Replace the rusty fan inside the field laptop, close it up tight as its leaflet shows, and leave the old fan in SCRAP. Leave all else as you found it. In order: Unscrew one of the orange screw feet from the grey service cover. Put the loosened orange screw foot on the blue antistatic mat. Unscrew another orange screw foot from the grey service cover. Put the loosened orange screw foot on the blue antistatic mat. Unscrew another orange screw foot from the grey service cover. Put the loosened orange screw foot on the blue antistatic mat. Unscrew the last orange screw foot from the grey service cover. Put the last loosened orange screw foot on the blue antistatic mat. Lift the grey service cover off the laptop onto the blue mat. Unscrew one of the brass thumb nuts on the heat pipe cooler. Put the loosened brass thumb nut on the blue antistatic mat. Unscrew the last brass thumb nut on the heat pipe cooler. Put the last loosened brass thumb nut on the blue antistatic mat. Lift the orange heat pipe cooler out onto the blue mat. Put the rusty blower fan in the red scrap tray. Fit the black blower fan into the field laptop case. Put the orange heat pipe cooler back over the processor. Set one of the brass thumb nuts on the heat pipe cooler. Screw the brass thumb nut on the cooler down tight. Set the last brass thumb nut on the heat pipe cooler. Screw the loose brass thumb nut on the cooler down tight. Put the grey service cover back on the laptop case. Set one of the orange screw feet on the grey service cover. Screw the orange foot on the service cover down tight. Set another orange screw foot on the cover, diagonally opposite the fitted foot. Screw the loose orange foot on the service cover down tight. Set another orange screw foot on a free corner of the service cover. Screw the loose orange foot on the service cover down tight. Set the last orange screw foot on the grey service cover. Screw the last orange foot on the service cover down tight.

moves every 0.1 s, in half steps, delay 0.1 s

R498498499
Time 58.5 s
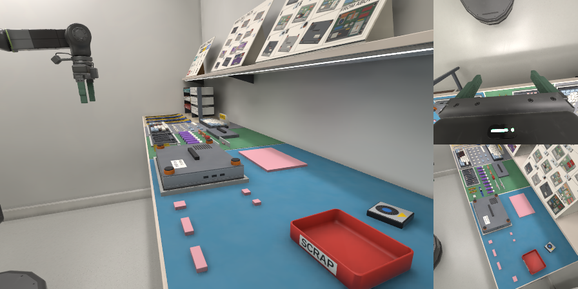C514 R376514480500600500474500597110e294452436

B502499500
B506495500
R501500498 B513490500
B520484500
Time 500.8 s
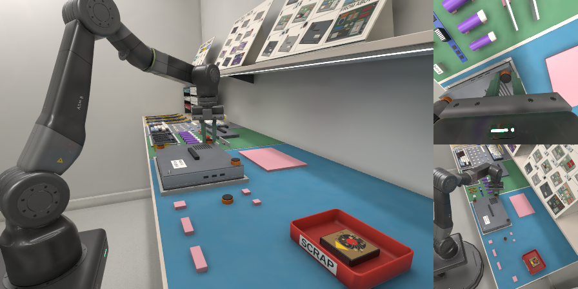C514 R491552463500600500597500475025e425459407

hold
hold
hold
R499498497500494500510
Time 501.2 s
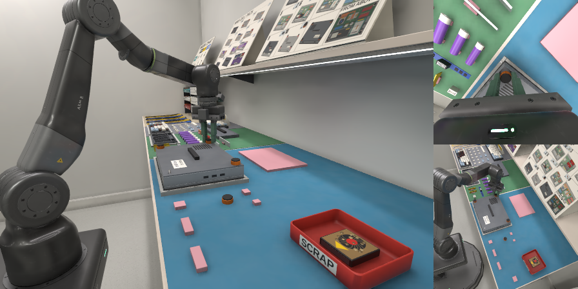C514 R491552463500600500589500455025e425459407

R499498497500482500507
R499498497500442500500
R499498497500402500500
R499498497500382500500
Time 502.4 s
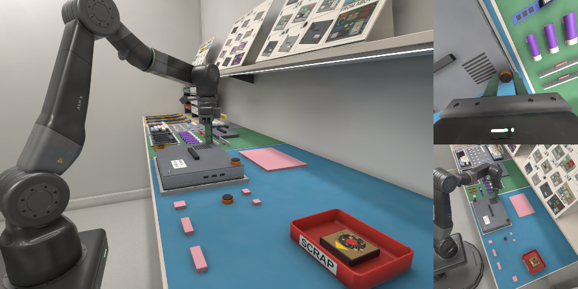C514 R490552463500600500485500599032e425459407

R499498497500378500500
R501498498500378500500
R501500498500378500500
R499500497500378500500
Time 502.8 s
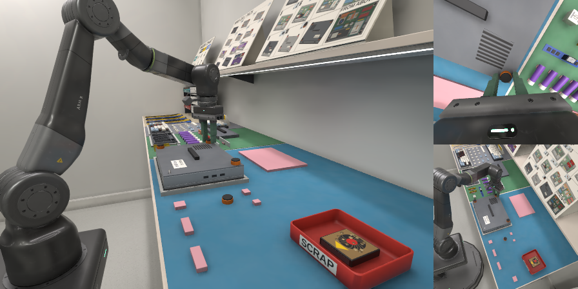C514 R491552463500600500413500550032e425459407

R499498497500378500500
R498498499500378500500
R498498499500378500500
R499498497500378500500
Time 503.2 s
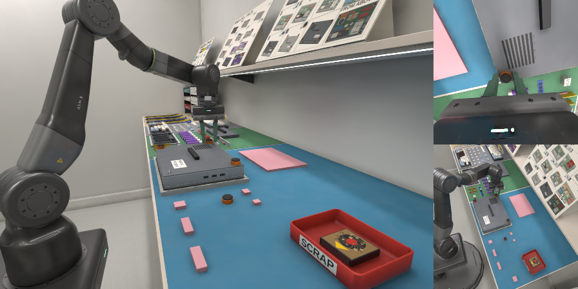C514 R491552463500600500407500464032e425459407

R499498497500378500500
R499498497501378498500
R498498499501378498500
R499498497500378500500
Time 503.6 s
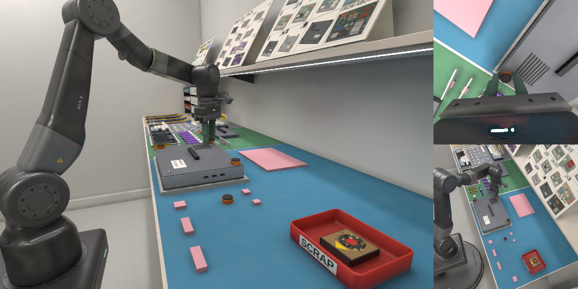C514 R491552463500600500470500404032e425459407

R499498497500386500500
R499498497500428500500
hold
R501500498500496500500
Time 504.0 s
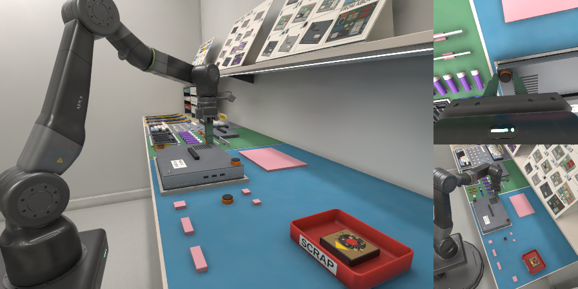C514 R490552463500600500524500403032e425459407

hold
R499498497
hold
R498498499
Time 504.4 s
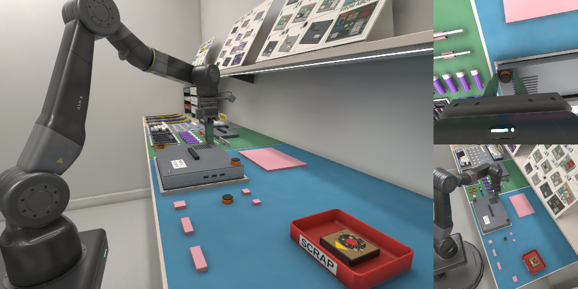C514 R491552463500600500524500403032e425459407

hold
R498498499
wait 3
R498498499500506500484
R498498499500520500500
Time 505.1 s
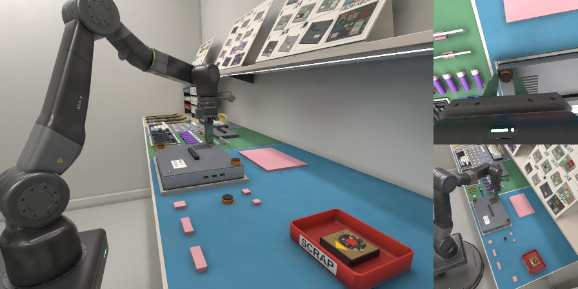C514 R490552463500600500524500403032e425459407

R499498497500558500500
R499498497500598500500
R499498497500616500500
R498498499501620498500
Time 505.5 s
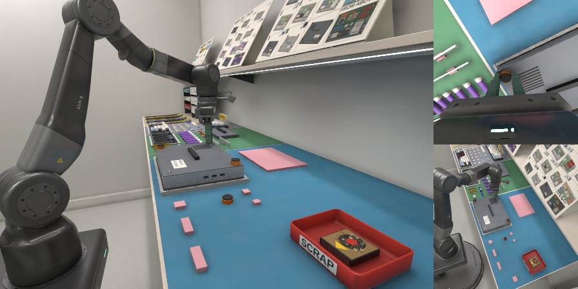C514 R490552463500600500473500404024e425459407

R498498499501622498500
R498498499502622501500
R498498499502622501500
R499498497502622501500
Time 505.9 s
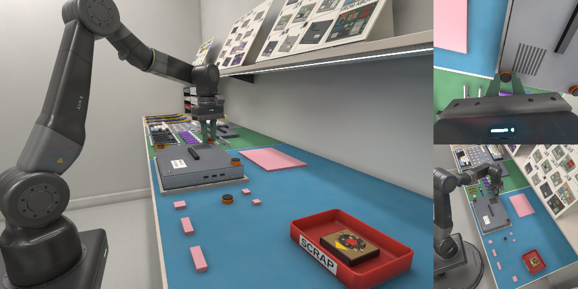C514 R490552463500600500408500460024e425459407

R499498497500622500500
R499498497500622500500
R498498499500622500500
R498498499500624500500
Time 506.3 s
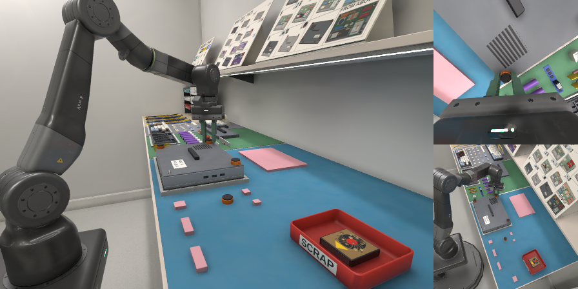C514 R491552463500600500412500547024e425459407

R498498499500622500500
R498498499500622500500
R498498499500622500500
R498498499500622500500
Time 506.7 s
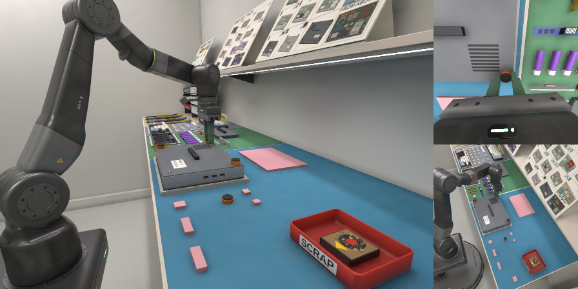C514 R491552463500600500482500598024e425459407

R498498499500624500500
R498498499503624499500
R498498499503626499500
R498498499500624500500
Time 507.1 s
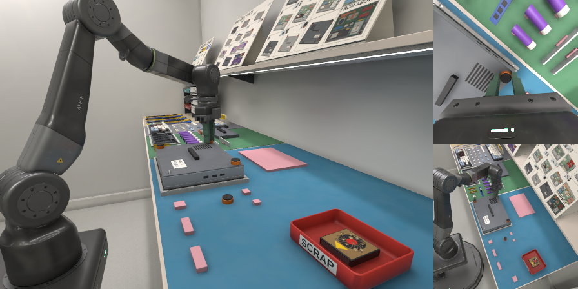C514 R490552463500600500564500576025e425459407

R498498499500626500500
R499498497500626500500
R499498497500624500500
R499498496500616500500
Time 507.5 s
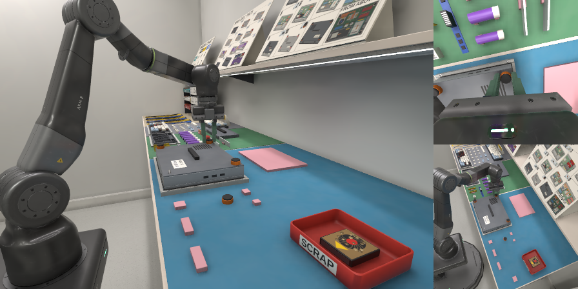C514 R491552463500600500600500497025e425459407

R497498497500574500500
R497498497500532500500
hold
hold
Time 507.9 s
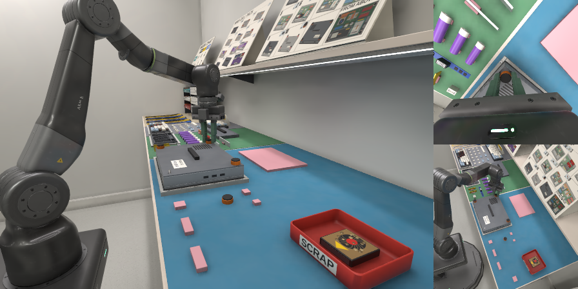C514 R491552463500600500589500455025e425459407

R498498499500500500512
hold
hold
hold
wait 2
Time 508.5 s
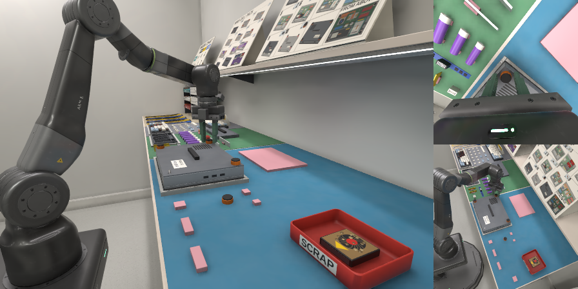C514 R490552463500600500589500455037e425459407

R499496497500496500500
R499484496500472500500
R500470487502444501500
R504472459502424501500
